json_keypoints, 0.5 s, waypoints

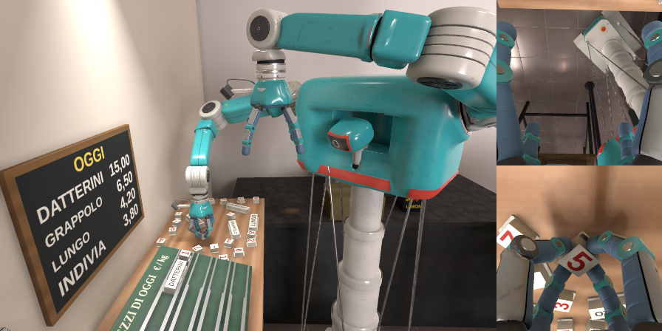R 373 -406 38, 1 0 -100, -100 -1 -1, 22, tips 0 -18 122, 18 0 123, 0 17 123, -18 0 123. L 418 -26 431, 0 0 -100, 0 -100 0, 126, tips 0 73 123, 73 0 123, 0 -73 123, -73 0 123. Base. Camera 846 372 573, -64 -71 -31, -73 68 -4
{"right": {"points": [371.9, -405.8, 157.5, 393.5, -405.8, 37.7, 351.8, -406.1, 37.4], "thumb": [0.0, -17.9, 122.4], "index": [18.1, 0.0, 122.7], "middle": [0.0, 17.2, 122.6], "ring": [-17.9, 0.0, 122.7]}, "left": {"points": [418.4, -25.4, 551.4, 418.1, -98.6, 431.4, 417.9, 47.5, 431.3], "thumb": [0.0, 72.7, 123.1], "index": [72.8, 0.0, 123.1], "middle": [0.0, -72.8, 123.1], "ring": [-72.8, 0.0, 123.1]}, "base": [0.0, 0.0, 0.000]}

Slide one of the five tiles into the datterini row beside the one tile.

{"right": {"points": [416.8, -327.8, 208.5, 449.3, -343.4, 93.2, 426.2, -357.4, 91.8], "thumb": [0.0, -10.5, 119.1], "index": [5.1, 0.0, 116.6], "middle": [0.0, 4.9, 117.0], "ring": [-5.8, 0.0, 117.5]}, "left": {"points": [417.9, -24.8, 551.1, 417.8, -97.8, 431.1, 417.7, 48.3, 431.1]}, "base": [0.0, -0.1, 0.001]}
